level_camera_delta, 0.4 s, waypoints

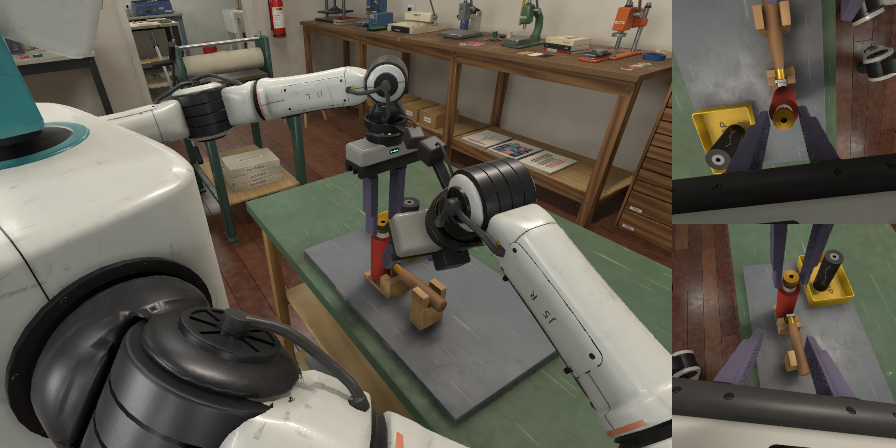R 99 376 486, -14 75 64, 98 0 21, 60. L 71 400 618, 0 100 0, -85 0 -52, 42. Base. Camera 550, -2 54 84, 100 4 0

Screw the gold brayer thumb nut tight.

R500500500 L500500500500392500500 B500500500
